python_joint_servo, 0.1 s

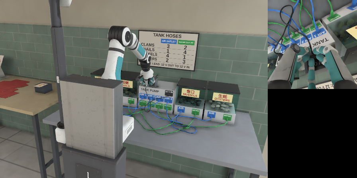R joints 4 13 108 4 32 -17, 658 -37 239, 46 0 -89, 88 17 45, 23, tips 0 -20 145, 16 -6 144, 14 13 144, -13 13 144, -15 -5 143. Torso joints 619. Base. Camera -839 -469 751, 88 32 -34, 35 -94 2
arm.servo_j([0.078, 0.230, 1.889, 0.068, 0.551, -0.303])
arm.gripper.move(0.023)
arm.move_thumb(0.000, -0.020, 0.145)
arm.move_index(0.016, -0.006, 0.144)
arm.move_middle(0.014, 0.013, 0.144)
arm.move_ring(-0.013, 0.013, 0.144)
arm.move_little(-0.015, -0.005, 0.143)
torso.move(0.619)
base.move(0.000, 0.000, 0.000)

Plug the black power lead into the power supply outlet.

arm.servo_j([0.080, 0.202, 1.917, 0.069, 0.552, -0.305])
arm.gripper.move(0.056)
arm.move_thumb(0.000, -0.038, 0.146)
arm.move_index(0.033, -0.011, 0.146)
arm.move_middle(0.021, 0.029, 0.146)
arm.move_ring(-0.020, 0.028, 0.146)
arm.move_little(-0.033, -0.011, 0.147)
